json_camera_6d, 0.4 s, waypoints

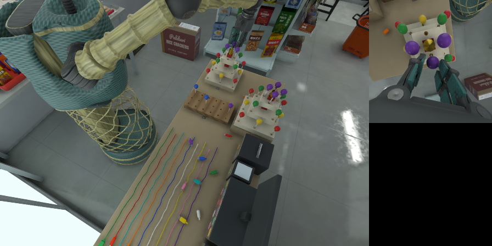R 309 -476 1033, -11 52 85, -55 -74 38, 34. Base. Camera 1704, 2 -51 -86
{"arm": {"position": [0.309, -0.476, 1.033], "rotation": [-0.831, 0.423, -0.361, -0.546, -0.745, 0.385], "gripper": 0.034}, "base": [0.000, 0.000, 0.000]}

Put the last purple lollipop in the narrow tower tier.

{"arm": {"position": [0.309, -0.479, 1.028], "rotation": [-0.831, 0.423, -0.360, -0.546, -0.743, 0.386], "gripper": 0.040}, "base": [0.000, 0.000, 0.000]}
